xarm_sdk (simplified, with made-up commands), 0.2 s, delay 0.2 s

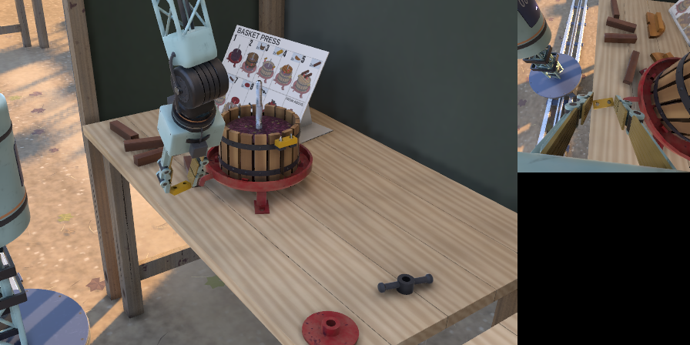R 438 -368 852, 5 49 -87, 100 -9 1, 54. Camera -70 -1513 1531, 47 74 -47, 84 -54 0
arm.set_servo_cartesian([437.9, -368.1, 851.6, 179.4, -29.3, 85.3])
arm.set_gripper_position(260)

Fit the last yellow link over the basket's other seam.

arm.set_servo_cartesian([461.5, -347.1, 944.6, 180.1, -30.0, 86.8])
arm.set_gripper_position(213)
